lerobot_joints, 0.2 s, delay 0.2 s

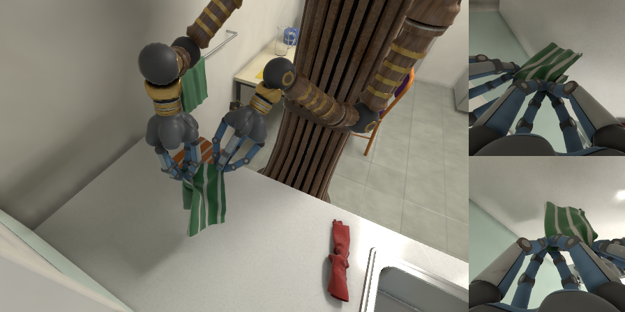R joints 36 45 -66 103 46 -102 -60, 711 -106 1190, 17 17 -97, -28 95 12, 6, tips 0 -8 179, 14 1 180, 0 17 179, -10 1 179. L joints -24 4 -11 125 -14 -88 45, 613 -39 1181, 65 -15 -74, -74 -30 -60, 4, tips 0 9 178, 12 1 179, 1 -15 179, -12 1 179. Torso joints 636. Camera 936 250 1701, -53 -40 -75, -61 79 0
{"right_j1.pos": 36.5, "right_j2.pos": 45.3, "right_j3.pos": -65.9, "right_j4.pos": 102.8, "right_j5.pos": 46.0, "right_j6.pos": -101.8, "right_j7.pos": -60.2, "right_grip.pos": 3, "right_thumb_x.pos": 0.0, "right_thumb_y.pos": -8.1, "right_thumb_z.pos": 178.9, "right_index_x.pos": 14.4, "right_index_y.pos": 1.4, "right_index_z.pos": 179.7, "right_middle_x.pos": 0.2, "right_middle_y.pos": 17.3, "right_middle_z.pos": 179.4, "right_ring_x.pos": -10.2, "right_ring_y.pos": 1.0, "right_ring_z.pos": 178.7, "left_j1.pos": -23.9, "left_j2.pos": 3.5, "left_j3.pos": -11.2, "left_j4.pos": 124.9, "left_j5.pos": -14.4, "left_j6.pos": -88.4, "left_j7.pos": 44.7, "left_grip.pos": 2, "left_thumb_x.pos": 0.0, "left_thumb_y.pos": 8.5, "left_thumb_z.pos": 178.3, "left_index_x.pos": 11.9, "left_index_y.pos": 1.4, "left_index_z.pos": 178.5, "left_middle_x.pos": 0.9, "left_middle_y.pos": -15.1, "left_middle_z.pos": 179.3, "left_ring_x.pos": -11.9, "left_ring_y.pos": 1.2, "left_ring_z.pos": 179.2, "t1.pos": 635.8}

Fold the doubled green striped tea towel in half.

{"right_j1.pos": 42.1, "right_j2.pos": 41.6, "right_j3.pos": -63.2, "right_j4.pos": 107.2, "right_j5.pos": 45.3, "right_j6.pos": -103.4, "right_j7.pos": -54.6, "right_grip.pos": 0, "right_thumb_x.pos": 0.0, "right_thumb_y.pos": 8.0, "right_thumb_z.pos": 169.2, "right_index_x.pos": -11.0, "right_index_y.pos": -0.1, "right_index_z.pos": 163.7, "right_middle_x.pos": 0.3, "right_middle_y.pos": -6.8, "right_middle_z.pos": 164.7, "right_ring_x.pos": 12.7, "right_ring_y.pos": -0.3, "right_ring_z.pos": 163.5, "left_j1.pos": -23.3, "left_j2.pos": 6.1, "left_j3.pos": -11.4, "left_j4.pos": 124.8, "left_j5.pos": -9.9, "left_j6.pos": -91.2, "left_j7.pos": 34.3, "left_grip.pos": 0, "left_thumb_x.pos": 0.0, "left_thumb_y.pos": -5.6, "left_thumb_z.pos": 169.5, "left_index_x.pos": -9.7, "left_index_y.pos": 0.2, "left_index_z.pos": 164.3, "left_middle_x.pos": 0.2, "left_middle_y.pos": 8.7, "left_middle_z.pos": 164.5, "left_ring_x.pos": 11.9, "left_ring_y.pos": 0.4, "left_ring_z.pos": 163.6, "t1.pos": 635.8}
